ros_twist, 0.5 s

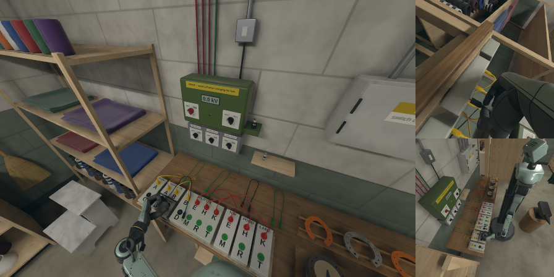R 454 -319 96, -39 -90 -17, 92 -40 0, 0, tips 22 43 129, 25 68 131, 8 53 89, -13 48 79. Base. Head -62 38. Camera 70 -76 839, 37 -70 -62, -88 -47 0

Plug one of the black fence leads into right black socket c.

twist: {linear: {x: 0.000, y: 0.000, z: -0.022}, angular: {x: 0.00, y: 0.00, z: 0.00}}
gripper: {position: 0.000}
thumb: {thumb_x: 0.001, thumb_y: 0.008, thumb_z: -0.005}
index: {index_x: 0.002, index_y: -0.012, index_z: -0.005}
middle: {middle_x: 0.000, middle_y: 0.000, middle_z: 0.000}
ring: {ring_x: 0.000, ring_y: 0.000, ring_z: 0.000}
cmd_vel: {linear: {x: 0.000, y: 0.000}, angular: {z: 0.000}}
head: {pan: 0.00, tilt: 0.00}
